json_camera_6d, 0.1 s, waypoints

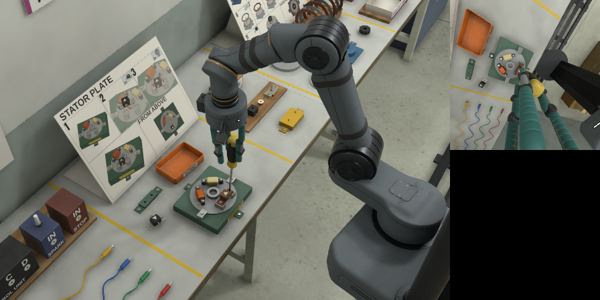R 11 10 1449, 5 64 76, 82 -46 33, 38. Base. Camera 1274, 1 -68 -73
{"arm": {"position": [0.011, 0.010, 1.449], "rotation": [-0.565, -0.610, 0.555, 0.823, -0.460, 0.332], "gripper": 0.038}, "base": [0.000, 0.000, 0.000]}

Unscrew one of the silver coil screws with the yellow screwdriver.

{"arm": {"position": [0.011, 0.012, 1.448], "rotation": [-0.886, -0.351, 0.303, 0.463, -0.693, 0.552], "gripper": 0.022}, "base": [0.000, -0.001, 0.000]}
